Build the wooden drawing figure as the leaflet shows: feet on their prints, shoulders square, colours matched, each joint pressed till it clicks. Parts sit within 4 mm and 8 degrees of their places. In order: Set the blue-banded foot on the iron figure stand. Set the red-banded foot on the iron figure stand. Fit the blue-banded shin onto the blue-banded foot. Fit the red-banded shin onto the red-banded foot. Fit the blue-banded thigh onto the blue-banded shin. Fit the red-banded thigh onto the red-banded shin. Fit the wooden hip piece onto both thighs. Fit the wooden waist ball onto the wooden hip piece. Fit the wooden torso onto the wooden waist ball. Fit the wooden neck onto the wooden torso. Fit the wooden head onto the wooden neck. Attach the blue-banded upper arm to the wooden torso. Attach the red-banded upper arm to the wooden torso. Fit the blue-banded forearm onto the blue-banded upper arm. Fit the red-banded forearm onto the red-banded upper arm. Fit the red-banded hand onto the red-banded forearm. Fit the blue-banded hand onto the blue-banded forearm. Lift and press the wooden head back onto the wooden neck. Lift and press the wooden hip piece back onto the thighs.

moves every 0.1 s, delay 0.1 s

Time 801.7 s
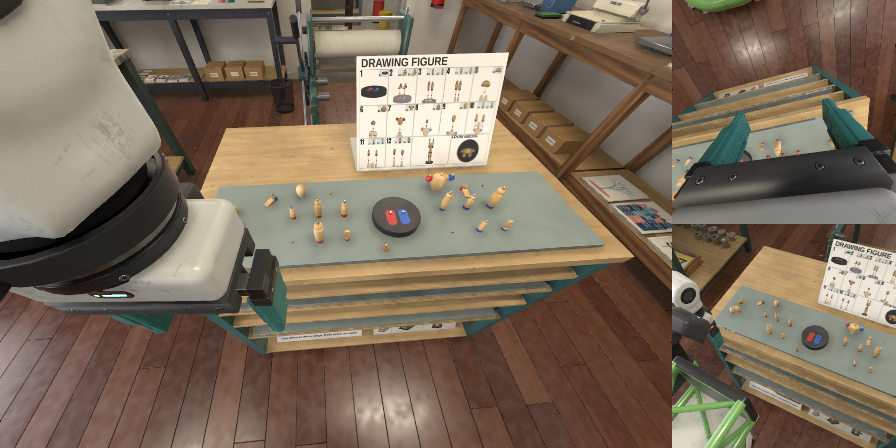C552 R478559269500600500400500499094e461536196

hold
R500497500
R500492500e500492500
R500484500e500485500
R500478500e500478500
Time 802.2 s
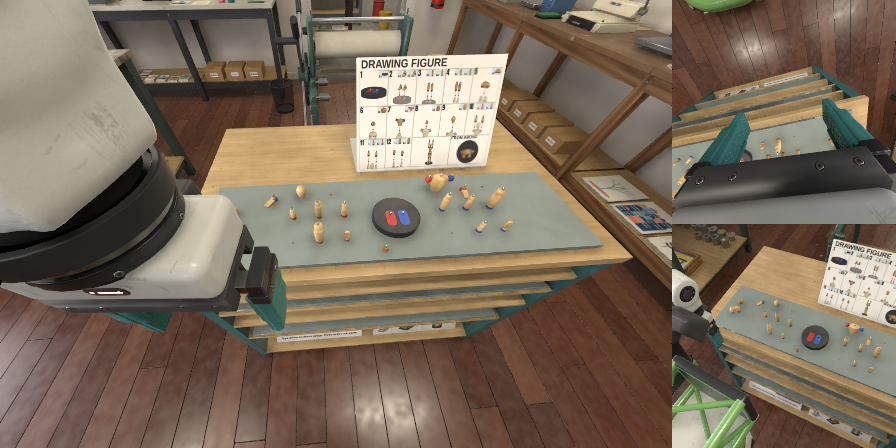C552 R478559269500600500400500499094e461536196

R500473500e500475501
R500472500e500474501
R501474500e500476500
R501477500e500477500
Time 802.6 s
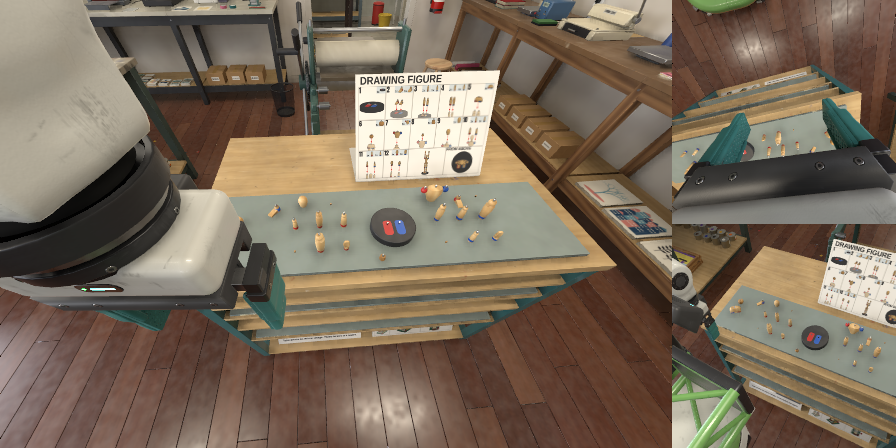C552 R478558269500600500400500499094e460535197

R500478500e500477500
R500481499e501480499
R500481499e501481499
R500481500e500481499
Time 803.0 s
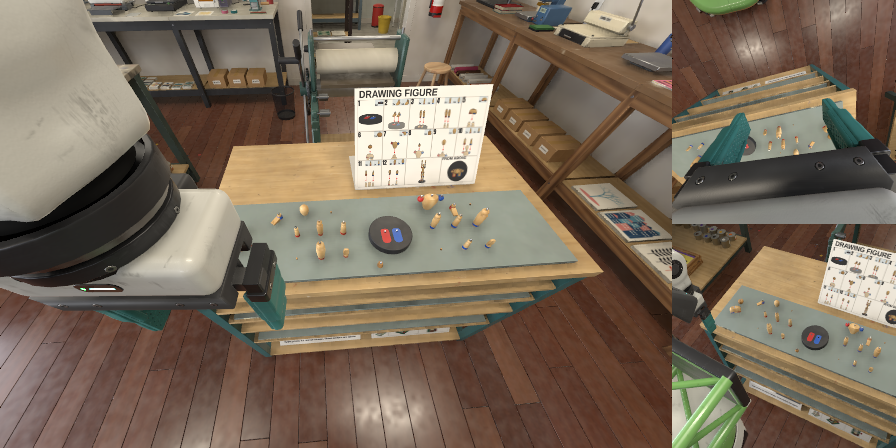C552 R478558268500600500400500499094e461535196

R500486500e501484499
hold
hold
R500500500
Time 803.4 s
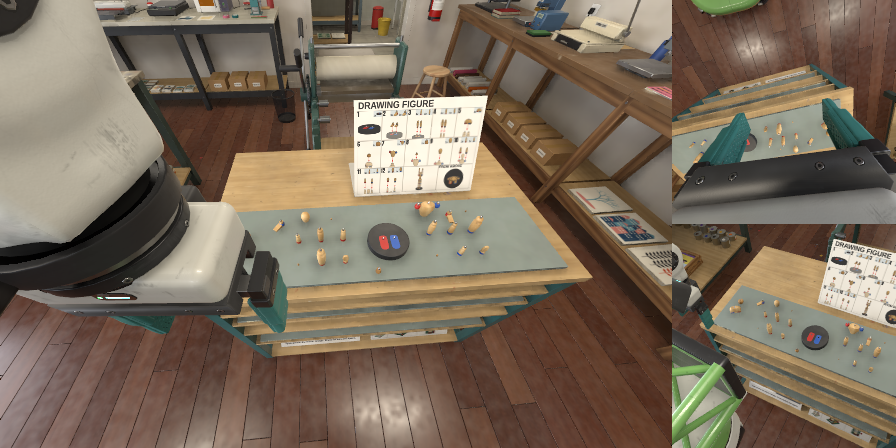C552 R478560269500600500400500499094e461537196

hold
hold
hold
B504500503
B510499509
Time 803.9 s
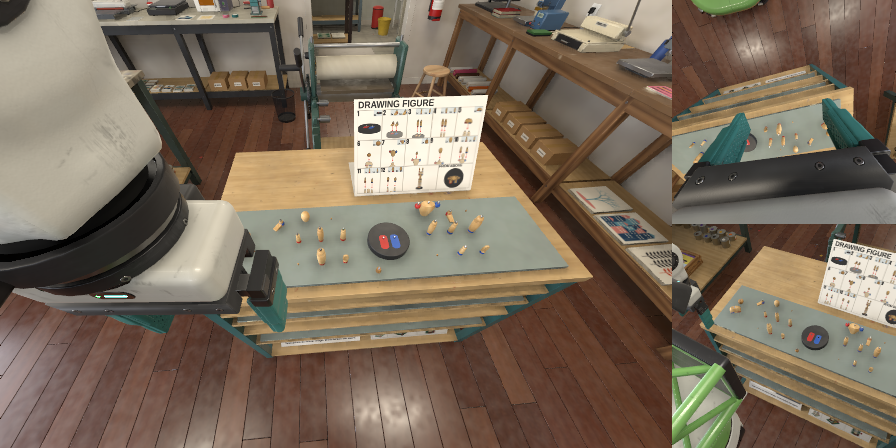C552 R478560269500600500400500499094e460536197

B517499515
B523499521
B528499526
B533499530
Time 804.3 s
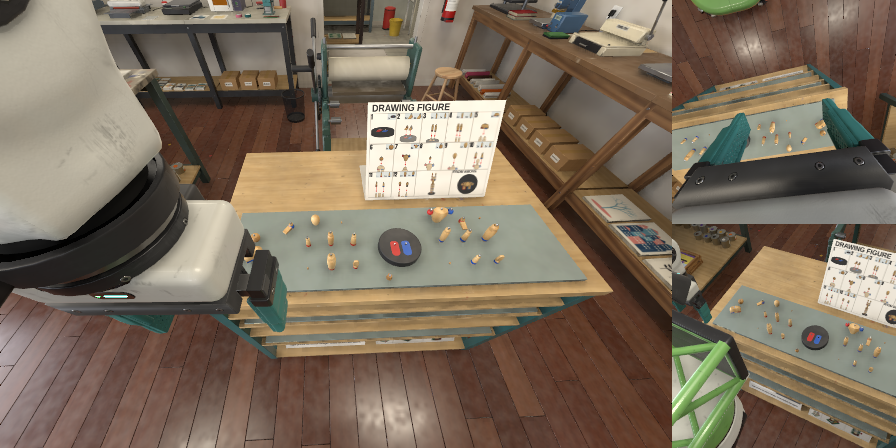C552 R478560269500600500400500499094e460536197

B536499534
B539499536
B540499536
B539499536
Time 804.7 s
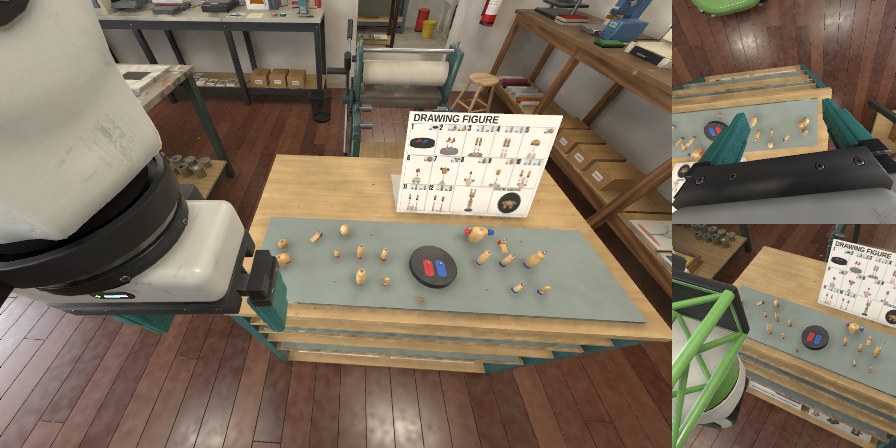C552 R478560269500600500400500499094e460536197

B537499534
B534499531
B530499527
B525499522
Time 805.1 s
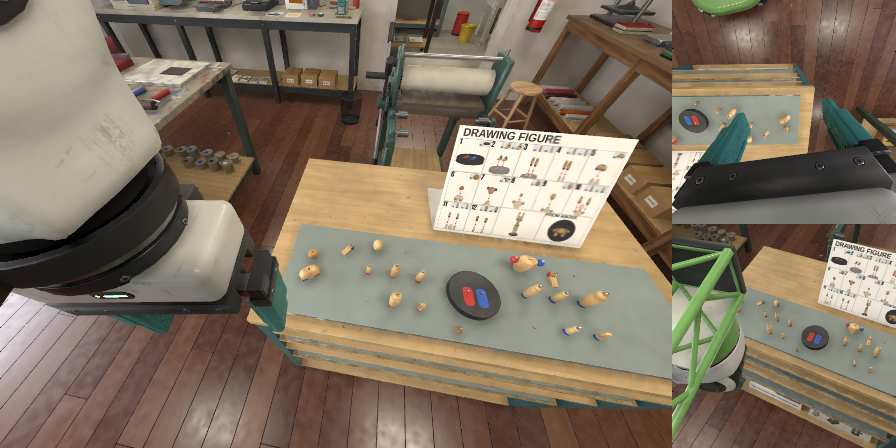C552 R478560269500600500400500499094e460536197

B518499517
B511499511
hold
hold
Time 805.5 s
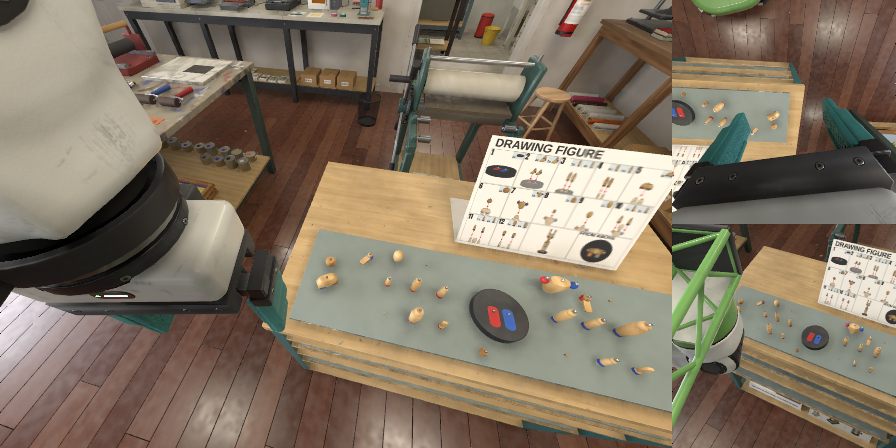C552 R478560269500600500400500499094e461536196

hold
hold
hold
R501501500500500500460
R502507503500501500460e500496498
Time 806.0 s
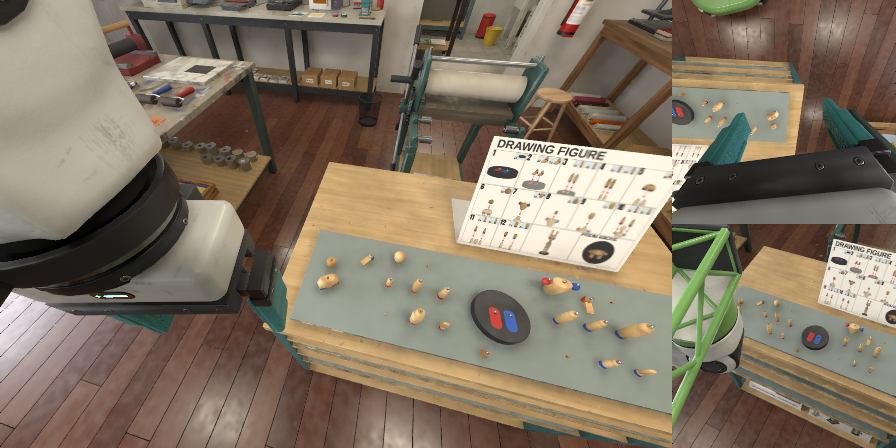C552 R478560269500600500400500499094e461536196

R505515506500502500460e500491496
R508527510500503500460e500487496
R511539513500504500460e500485499
R512547516500505500463e499488503
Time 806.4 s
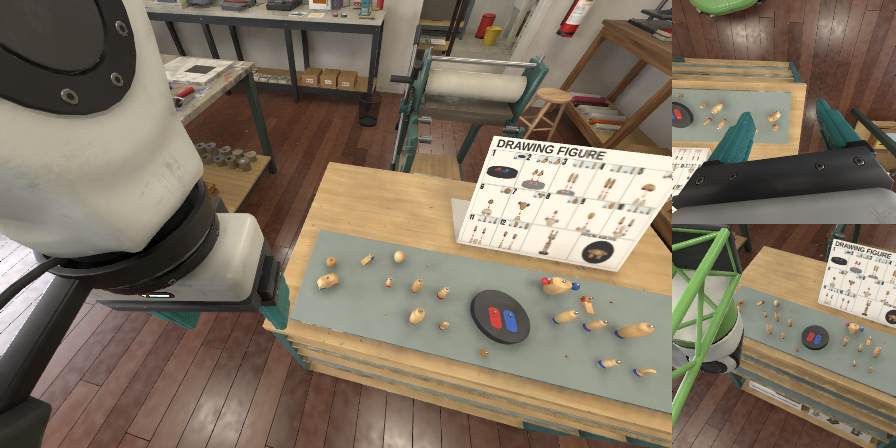C552 R480568272500600500400500502070e461531195

R513550517501505500500e498503512
R514551518501506500500
R515550519500507500500
R517549521500509500500e501528526
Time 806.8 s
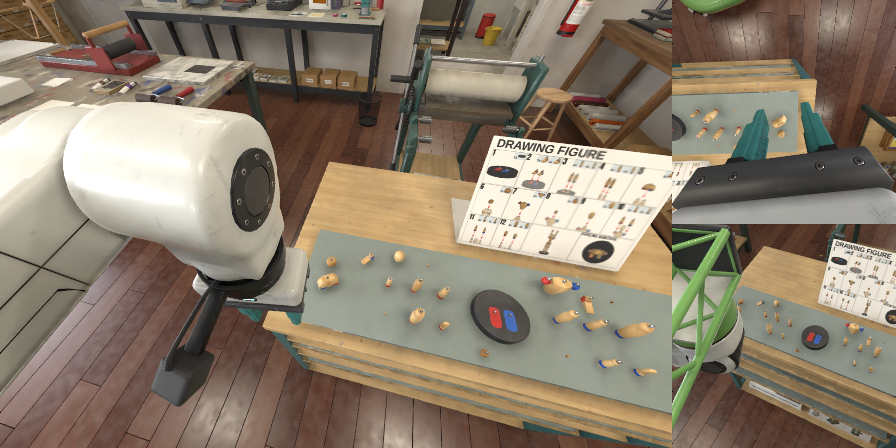C552 R486590279500600500401500511038e460537203

R518548523501510500500e502524526
R520545526501513500500e505530530
R522540529500515500500e507530534
R525533530500517500500
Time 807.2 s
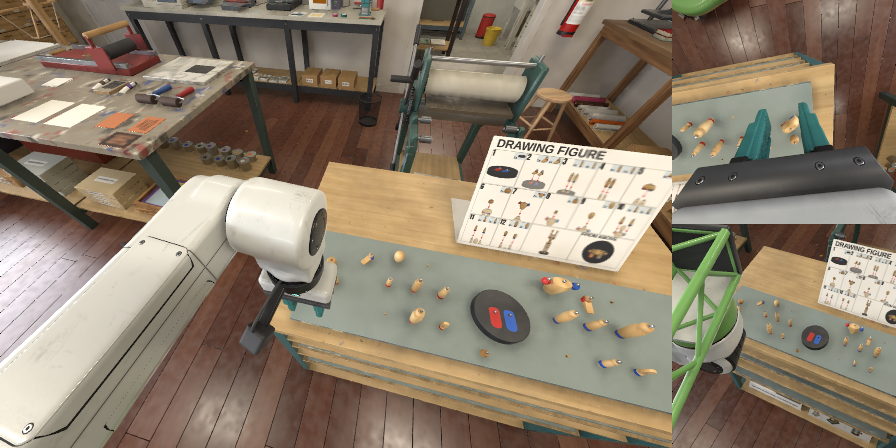C552 R494610290500600500404500527038e462549216

R525525531501519500500
R525519531501519500500
R525516531500519500500
R526515534500519500500
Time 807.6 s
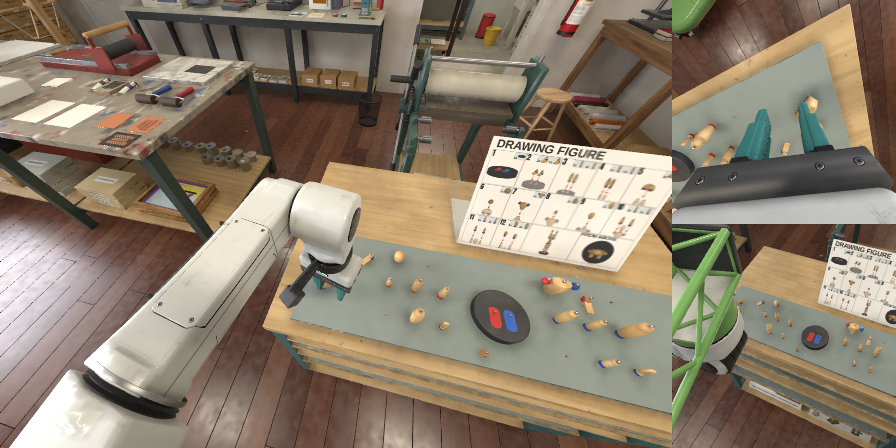C552 R505621303500600500415500552038e467555233

R527514536501519500500
R530514539501518500500
R532513541501516500500e525503546
R532513540501512500500e527502544
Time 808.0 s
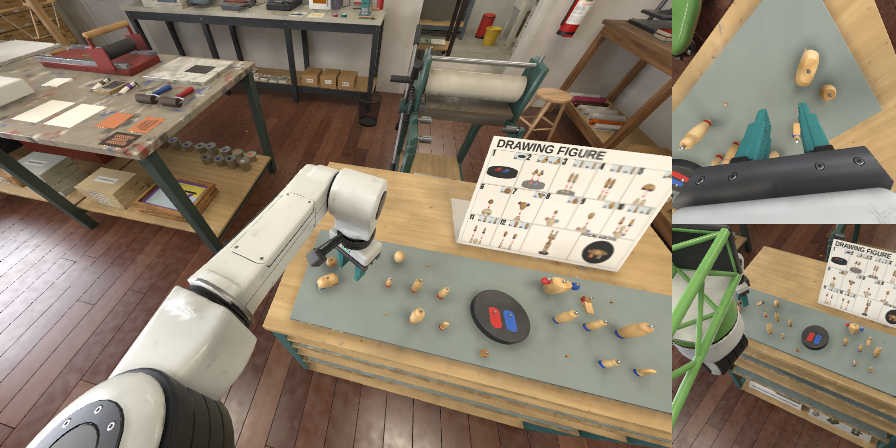C552 R517627319500600500432501573038e476557251

R528512535501508500500
R520513525501504500500
R511512514
R504508505
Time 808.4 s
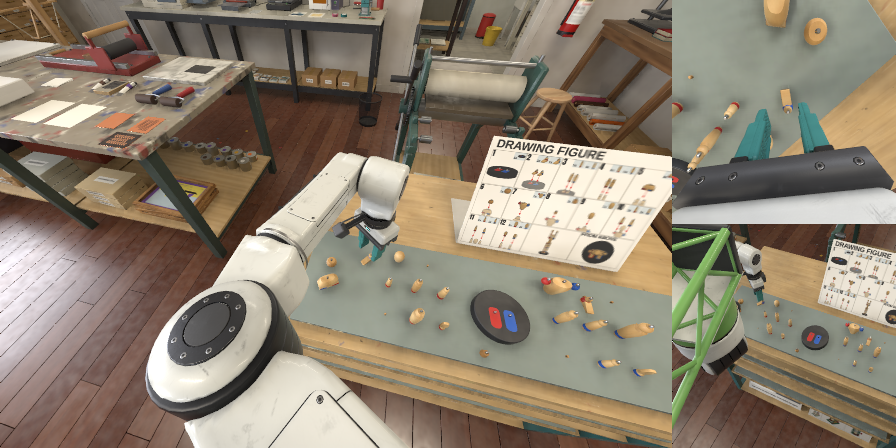C552 R527633332500600500440500580038e485560263

hold
hold
hold
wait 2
R499499501
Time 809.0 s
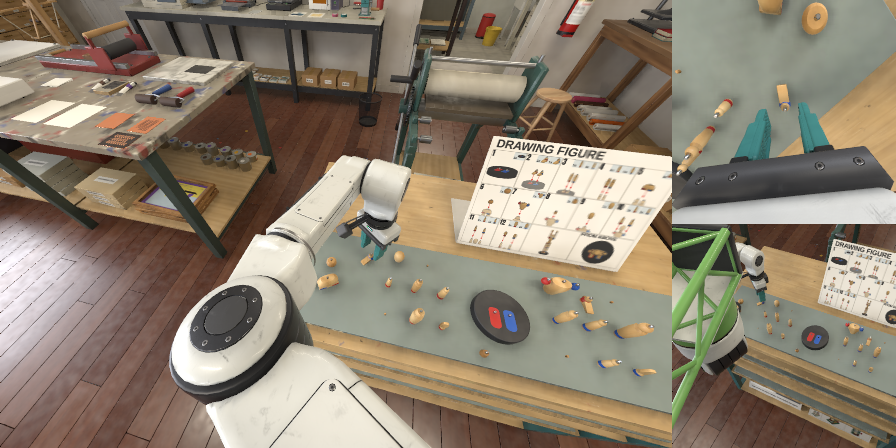C552 R528634332500600500440500580038e485560263

hold
hold
hold
R500507499500501500500
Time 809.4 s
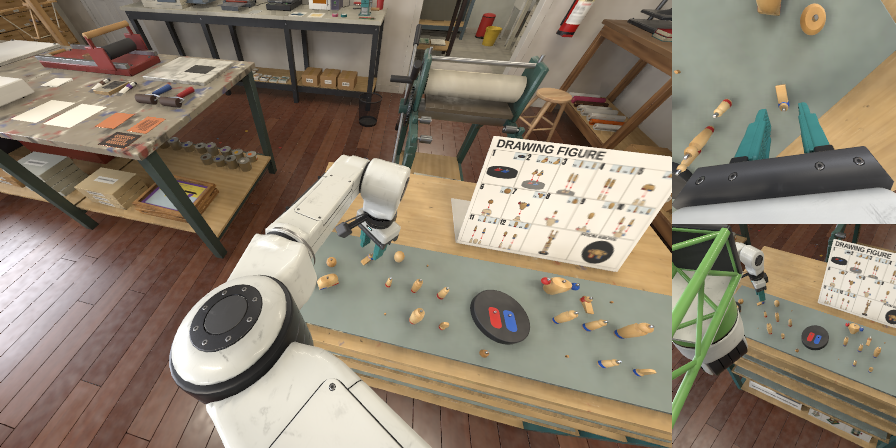C552 R527634333500600500440500580038e485560263

R500515499
R500520499
R500519499
R500515500
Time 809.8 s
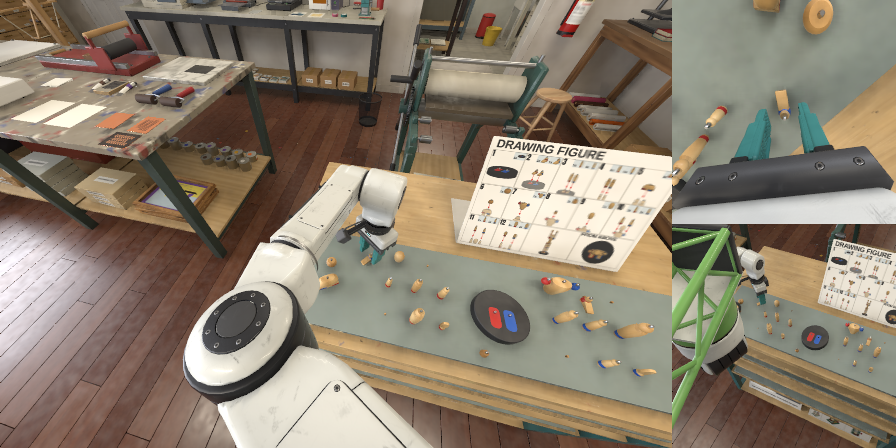C552 R527642332500600500441500581038e487564263

R500511500
hold
R500501500
hold
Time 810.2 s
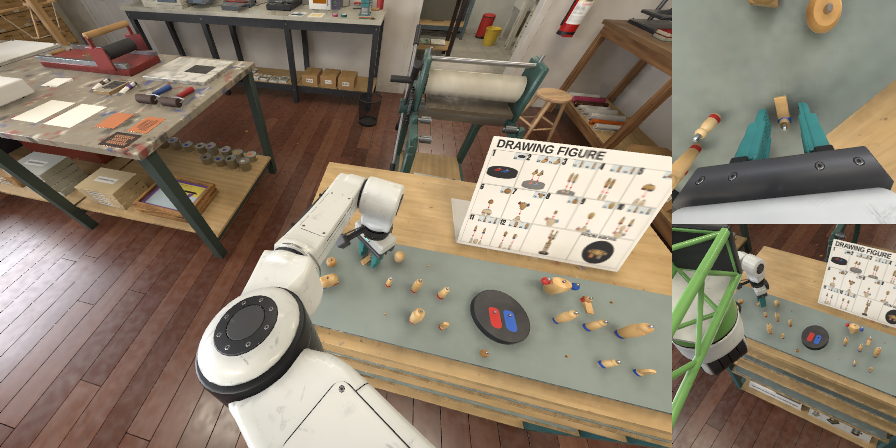C552 R527645333500600500441500581038e487566262

hold
R500500500500500500463
hold
hold
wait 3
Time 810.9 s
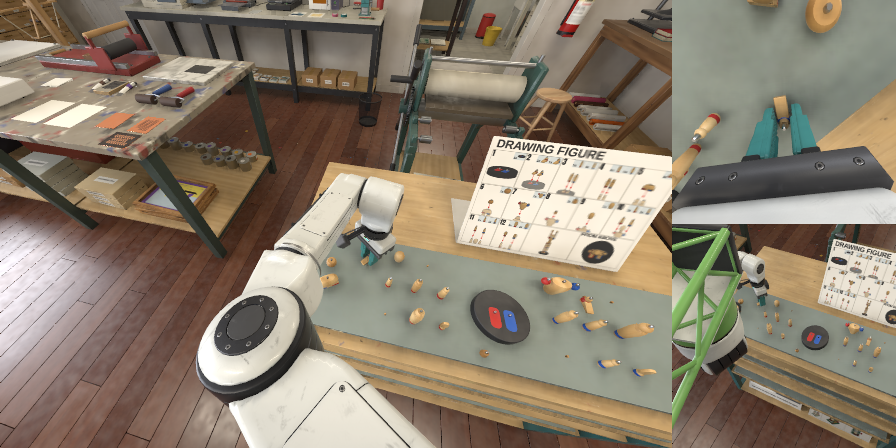C552 R527645333500600500441500581017e487566263

hold
hold
R501495499
R501487499
R507480498500499500500e496487503
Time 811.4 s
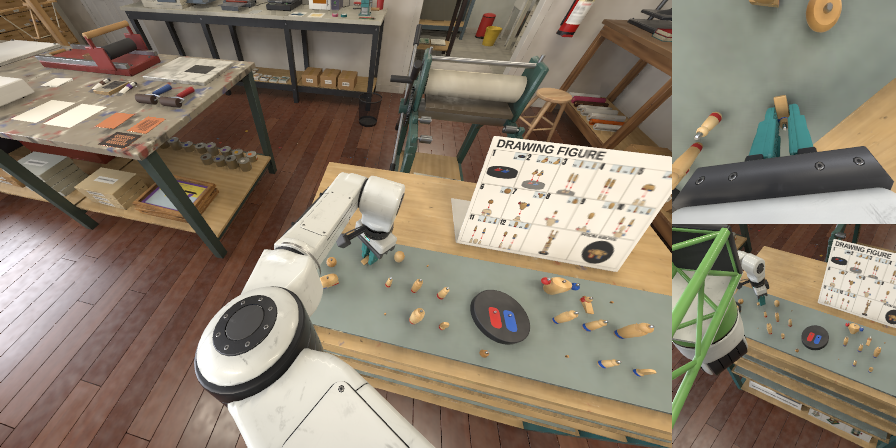C552 R527642332500600501441500581016e487565262

R517475494499497500500
R530474489499494501500
R541476486500491500500
R547479484500489500500
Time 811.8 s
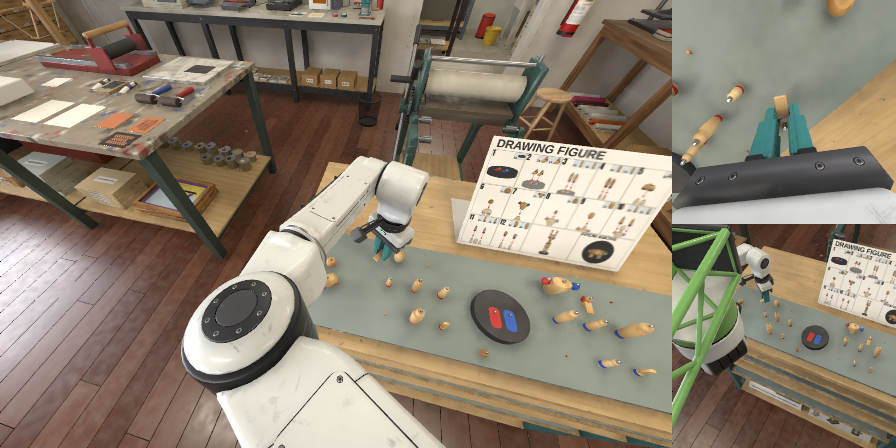C552 R539632328500600500434499575016e487561265

R549483483500487500500e513499514
R550486482500486500500e516500516
R550489480499484500500e519503517
R549493477499483499500e521507515
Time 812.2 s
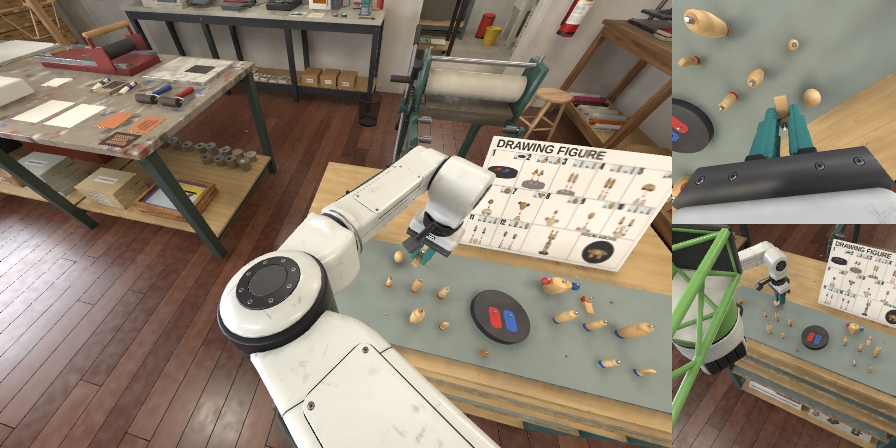C552 R560626321499600500420499560016e494561272

R548498474500483500500e522510514
R546501471500484500500e523513512
R545504469500485500500e524515511
R544506468500486499500e526516510
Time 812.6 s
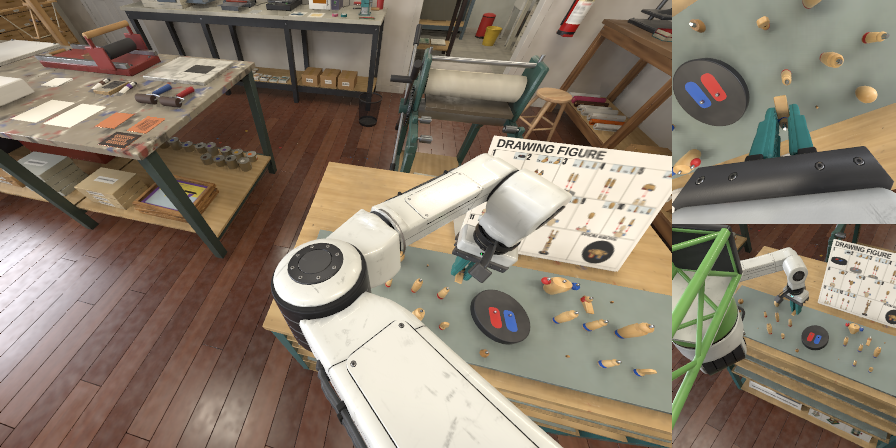C552 R580626309499600500408499539016e504566277

R543508467500488499500e528517509
R541509468499491500500e530517508
R538510470500493500500e531515508
R531511476500496500500
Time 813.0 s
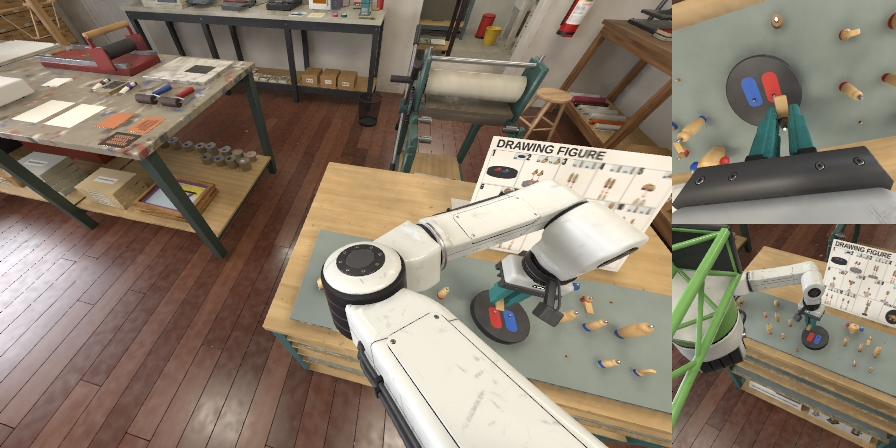C552 R598630295500600500403500526016e516573281

R520512484
R510509492
R504505497
hold
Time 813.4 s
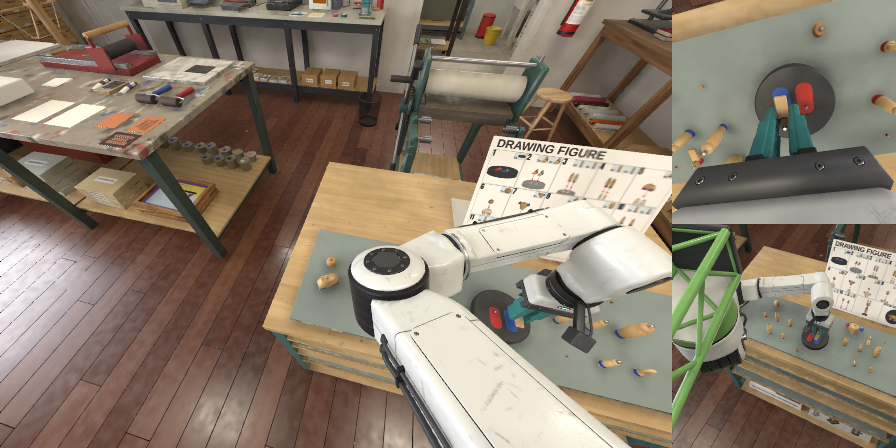C552 R603634291500600500403500524016e521576282

hold
hold
R500504501500498500500
R500509501
R500511501501498499500
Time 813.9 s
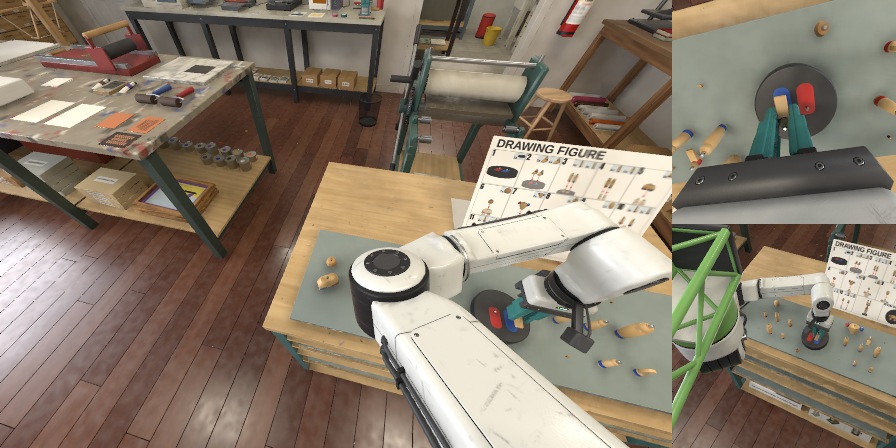C552 R603636291500600500403500523016e522577281

R500509500
R500507500500500500500
R500506500
R500506500
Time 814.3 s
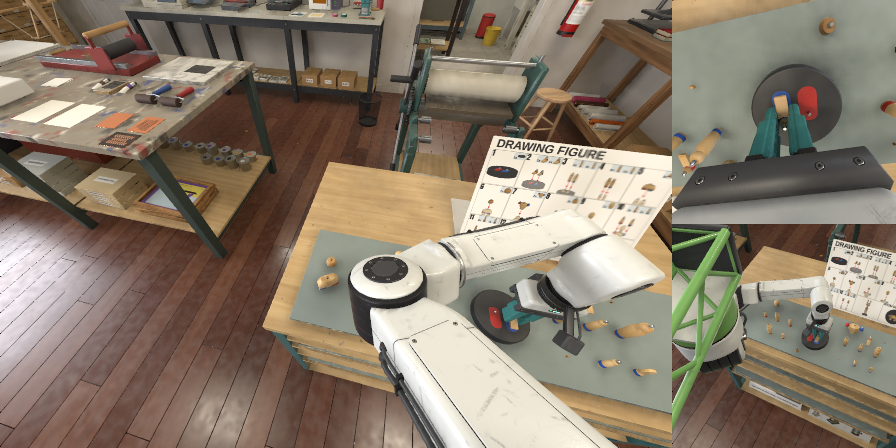C552 R603639291500600500402500522016e521579280

R500505500
hold
R500503499
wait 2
R500501499
R500498500
hold
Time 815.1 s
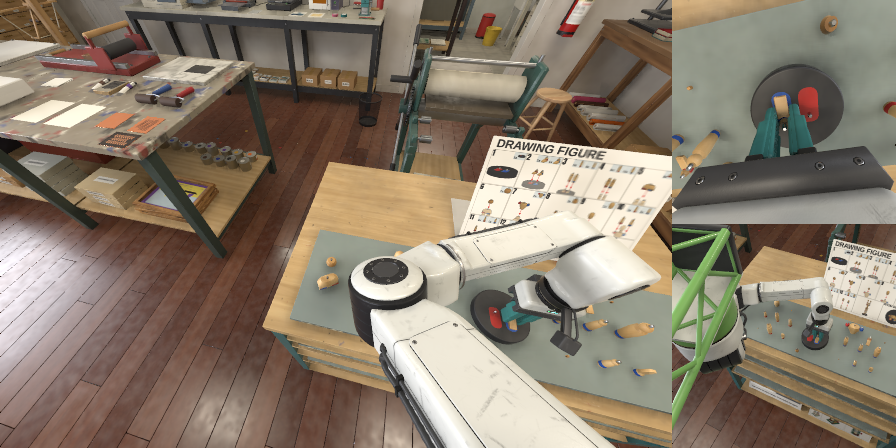C552 R603640291500600500402500522016e521579280

hold
R500498500500500500517
hold
hold
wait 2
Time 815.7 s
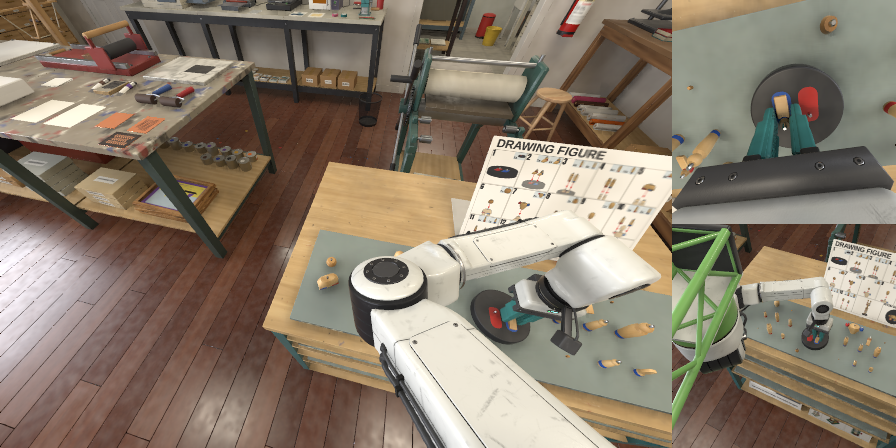C552 R603639292500600500402500522028e521579280

hold
R500496499
R500489499
R503482500
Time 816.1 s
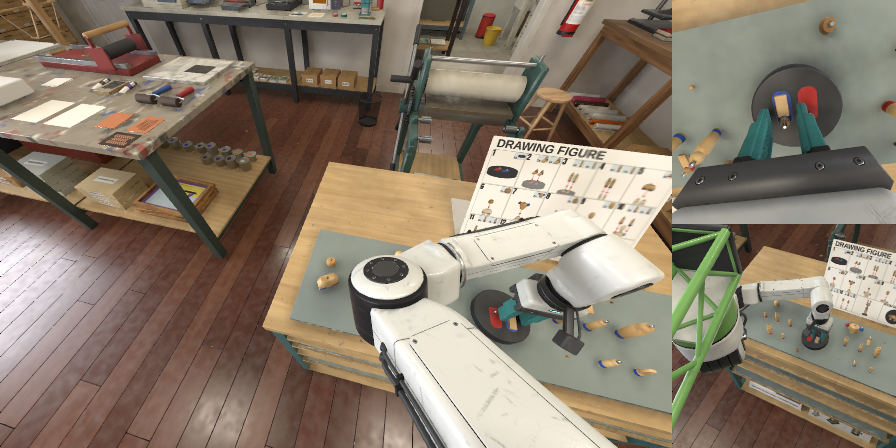C552 R603637291500600500402500522033e521578280

R510477502e509488511
R521476504e520487515
R534478506e534488517
R544483508500499500500e544490517
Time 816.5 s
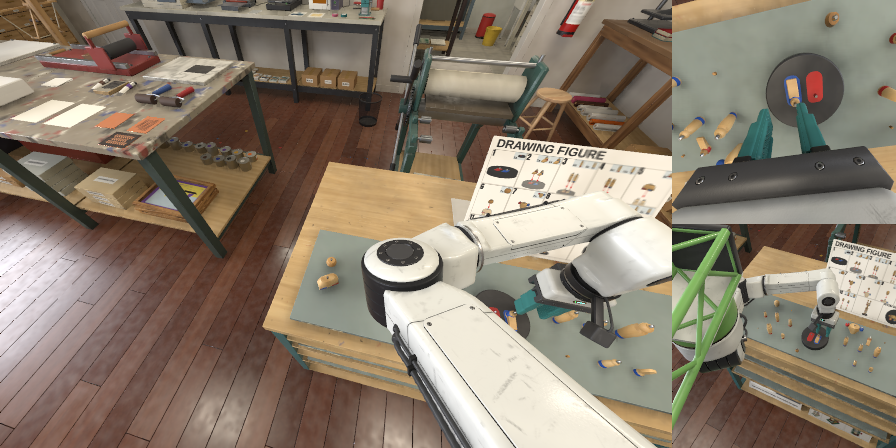C552 R612628293500600500402500522033e530574286

R549487509e548491515
R550493509500499500500e549492511
R551499507e550493507
R551505507e550495503
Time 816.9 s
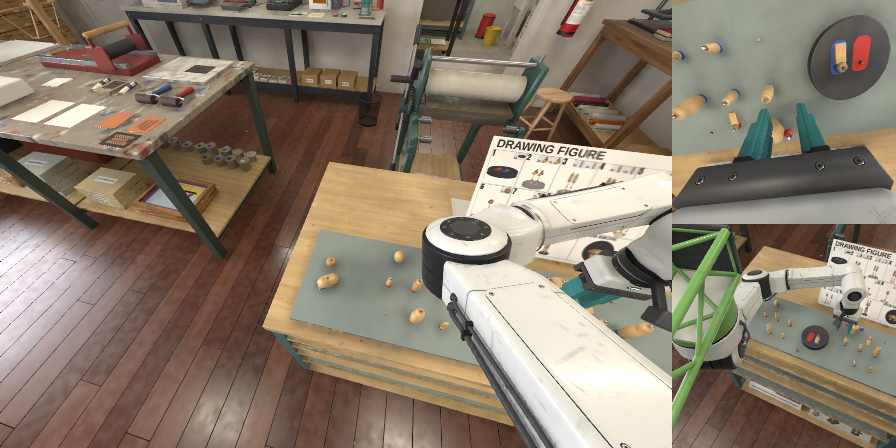C552 R633625297499600500402500521033e551570291

R550510508e549497499
R546514508501499499500e546498496
R541518509
R530520508
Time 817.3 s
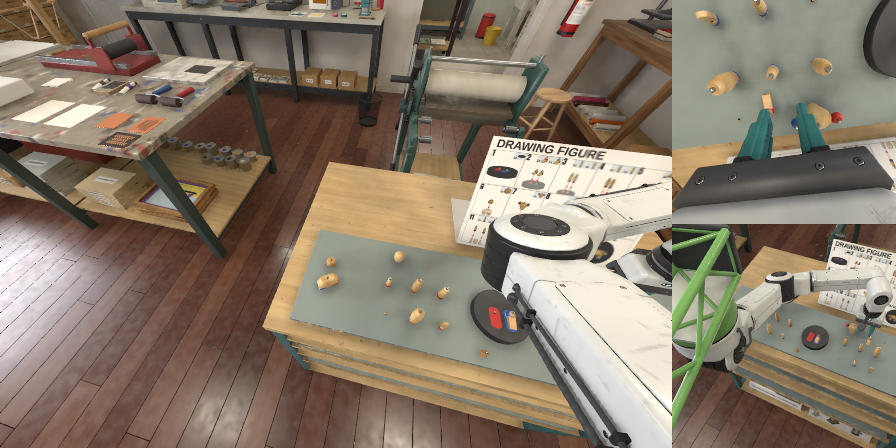C552 R653630300500600500402500520033e571569290

R516520505
R506515503
hold
R500502500500500500500
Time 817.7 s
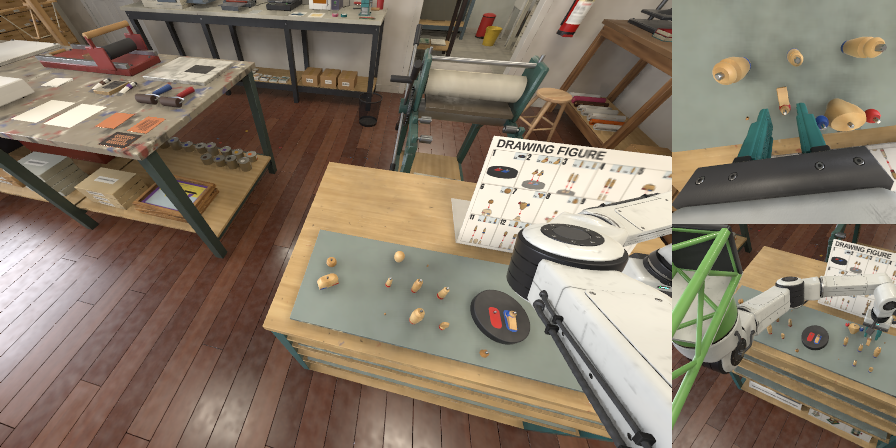C552 R657636302500600500402500520033e576571288

hold
hold
R500506500
R499513501500501500500
R499516500
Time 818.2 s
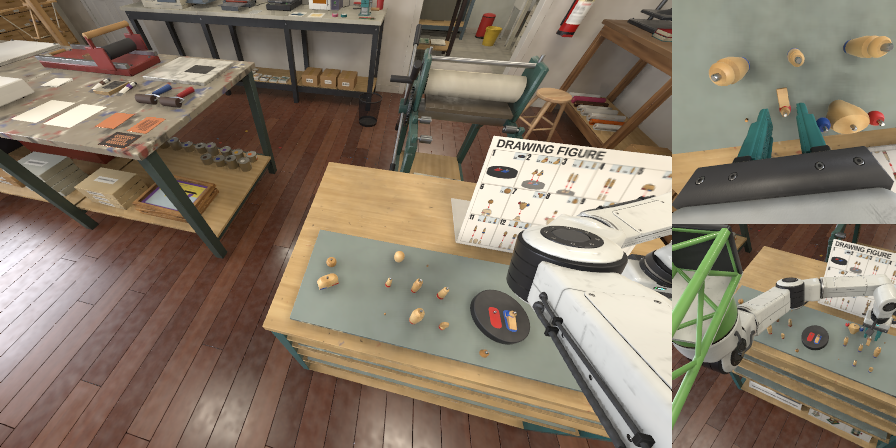C552 R657639302500600500402500520033e576572287

R499515500
R500513500
R500509500
R500504500
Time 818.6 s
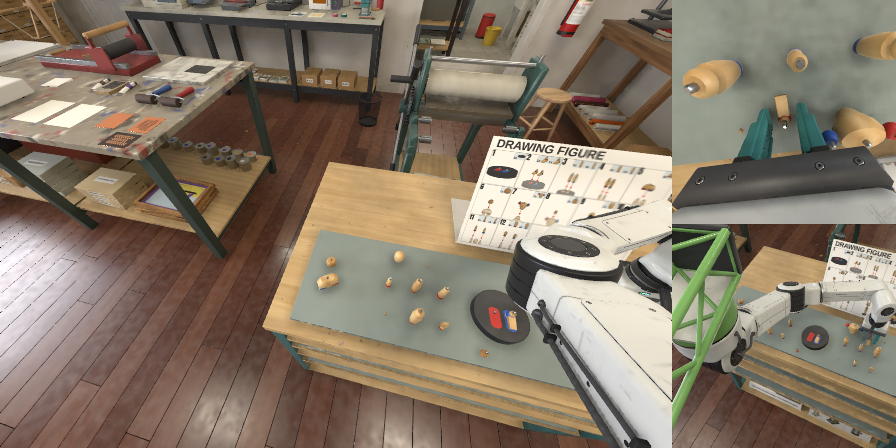C552 R657645302500600500402500521033e577574285

hold
R500500500
hold
R500500500500500500467
hold
R500499500
hold
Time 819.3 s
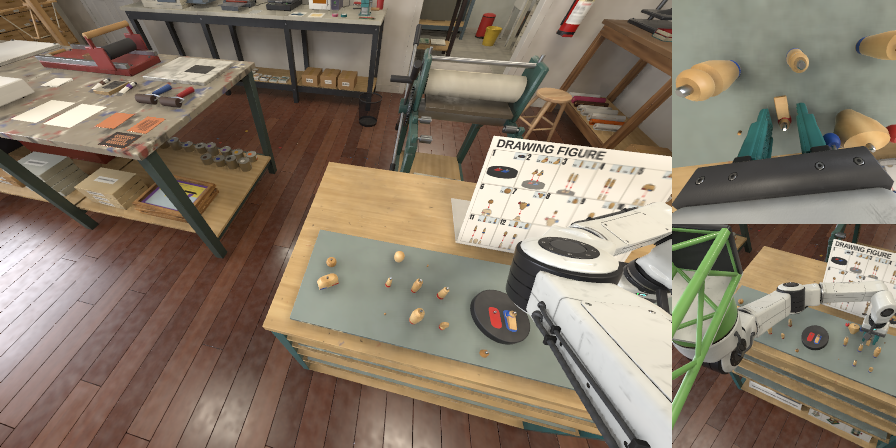C552 R657645302500600500402500521033e577575285

hold
hold
hold
hold
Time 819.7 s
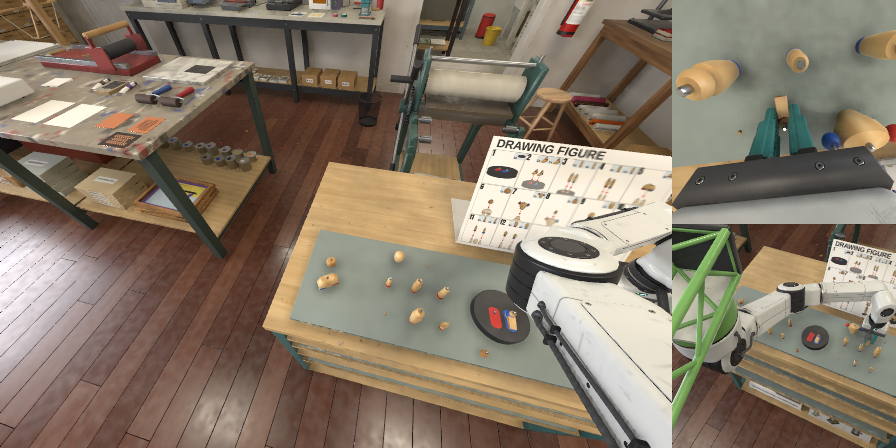C552 R657645302500600500402500521016e577575285

R500498500
R500491500
R499481499e496490506
R493469497e489486510
R486460494e481487511
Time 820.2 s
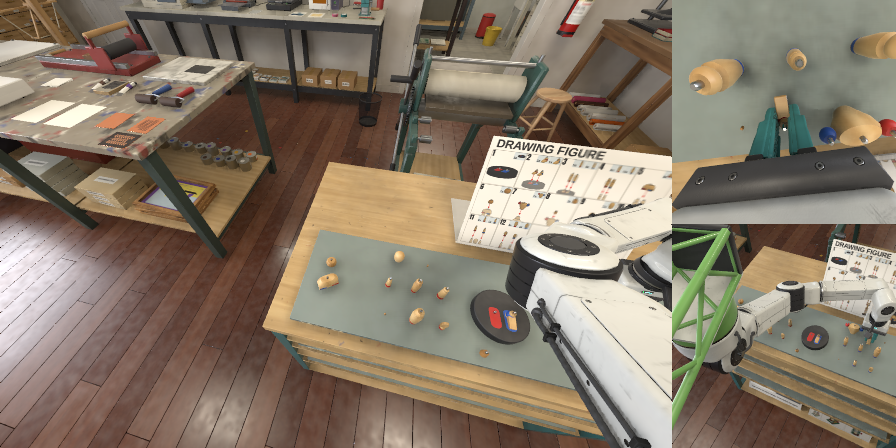C552 R657639302500600500402500521016e575571288

R472461492500501500500e469490511
R460467492e458493510
R450478493e450498506
R445488494e447503501
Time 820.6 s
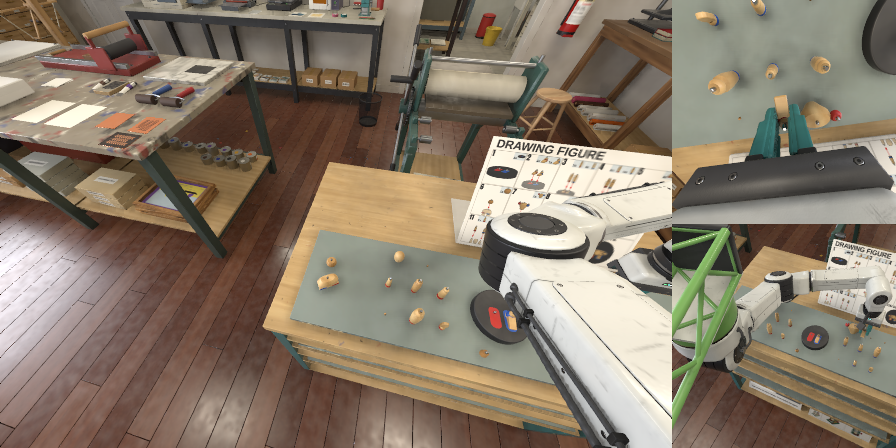C552 R644624299501600501402501522016e558568292

R443497494499501501500e445507496
R442503494e444509491
R442508493e445510486
R444512493e446509482
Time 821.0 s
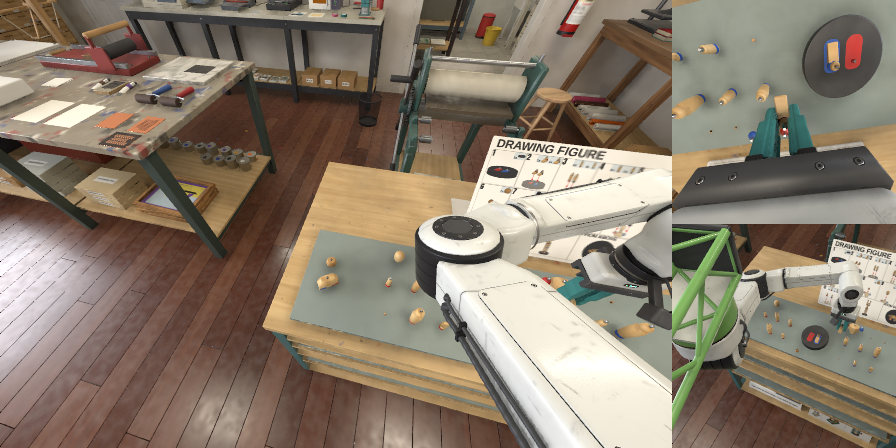C552 R619623296500600500403500522016e534572288

R447516493e450508480
R452518494
R467519496
R483517498500501500500
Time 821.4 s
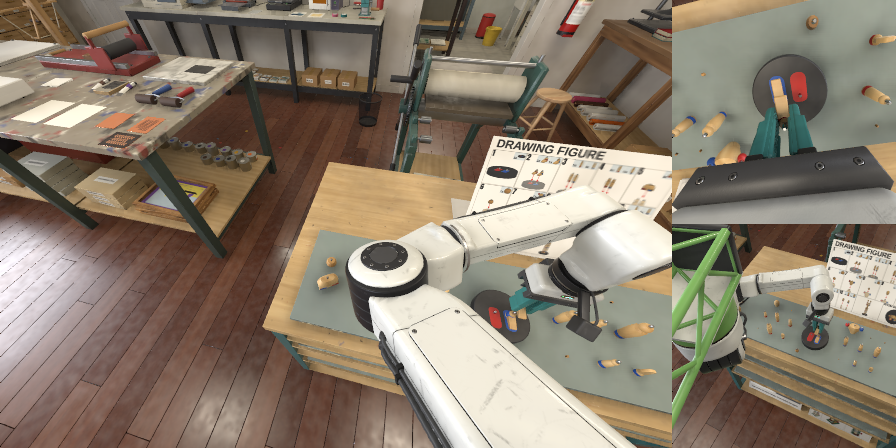C552 R598630294500600500403500522016e516575279

R493511499
hold
hold
hold
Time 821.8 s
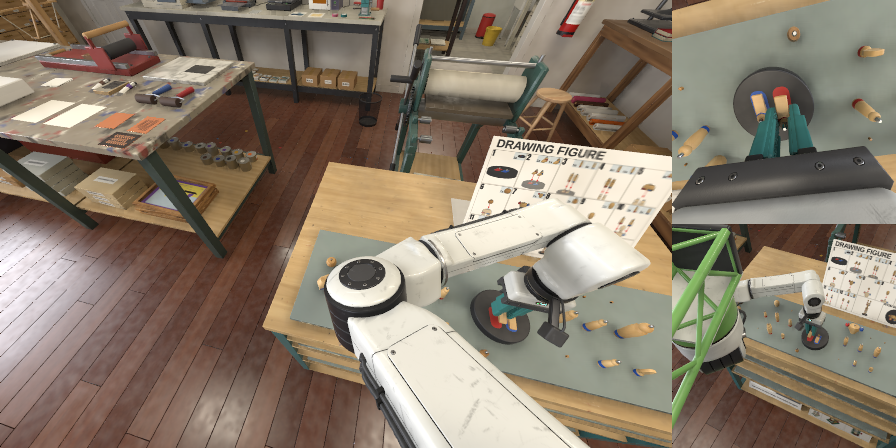C552 R595634293500600500403500523016e514576278

hold
hold
R501500500
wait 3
R500505500500498500500
R500510500500497500500
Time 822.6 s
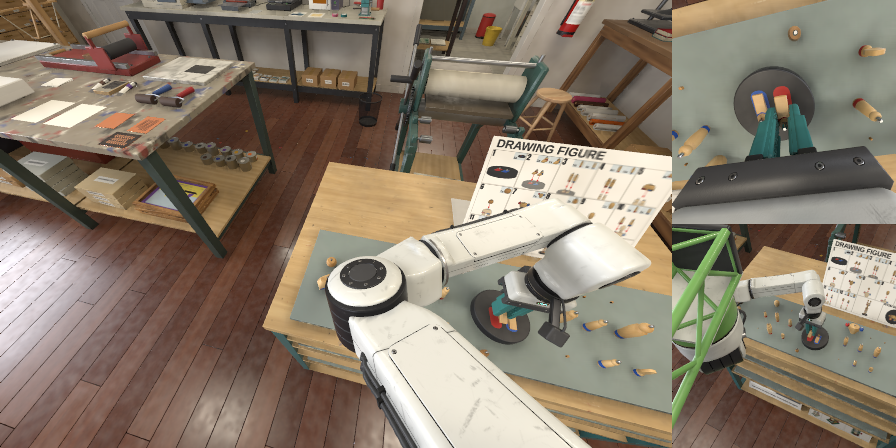C552 R596634293500600500403500523016e514577278

R500510500
R500508500500499500500
R500507500
R500506500
